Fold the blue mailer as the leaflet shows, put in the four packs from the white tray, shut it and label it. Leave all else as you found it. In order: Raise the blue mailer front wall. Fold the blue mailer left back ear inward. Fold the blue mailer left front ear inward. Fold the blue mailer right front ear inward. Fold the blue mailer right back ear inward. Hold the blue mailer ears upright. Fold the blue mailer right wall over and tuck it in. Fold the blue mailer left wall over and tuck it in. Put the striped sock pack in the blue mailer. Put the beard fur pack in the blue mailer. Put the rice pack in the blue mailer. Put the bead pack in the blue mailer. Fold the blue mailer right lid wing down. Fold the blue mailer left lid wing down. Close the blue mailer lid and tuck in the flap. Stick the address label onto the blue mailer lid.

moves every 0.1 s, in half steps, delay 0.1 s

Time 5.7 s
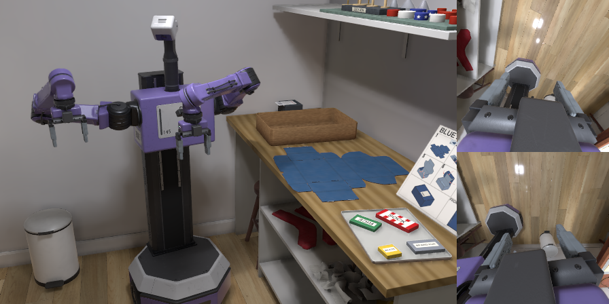C521 R363636615500600500410500456094e317623676 L472650620500600500410500455094e519597692

B572501506
B575500504
B576500503
B576500505
B574501507
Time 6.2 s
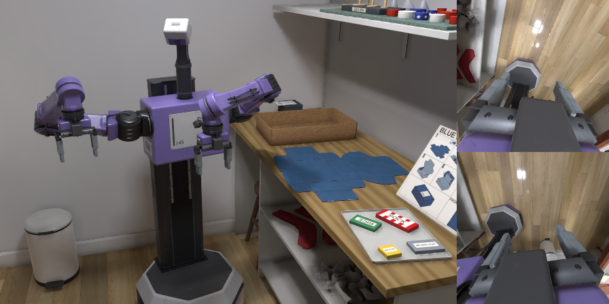C521 R383636580500600500411500454094e335623640 L491650587500600500411500454094e537597660

B573501505
B570500505
B566500503
B562500504
B557500505
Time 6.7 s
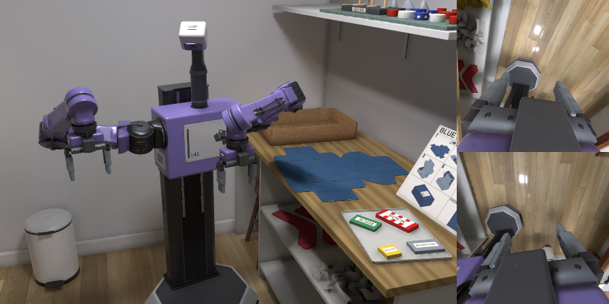C521 R402636547500600500412500452094e353623606 L511651556500600500412500452094e555597629

B551500504
B544500504
B537500503
B529500502
B521500502
